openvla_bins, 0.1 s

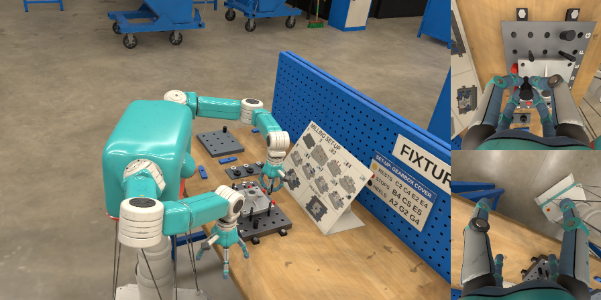R -8 319 1218, -7 85 53, -12 -53 84, 126, tips 0 -73 123, 72 0 123, 0 72 123, -72 0 123. L 172 148 1563, -7 84 53, -34 48 -81, 15, tips 0 15 121, 14 0 121, 0 -14 121, -14 0 121. Base. Camera 1079, 6 -85 -53

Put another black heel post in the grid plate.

128 128 128 128 128 128 255 128 128 128 128 128 128 128 128 128 128 128 128 131 139 119 128 128 128 2 128 128 128 128 128 128 128 128 128 128 128 128 128 128 128
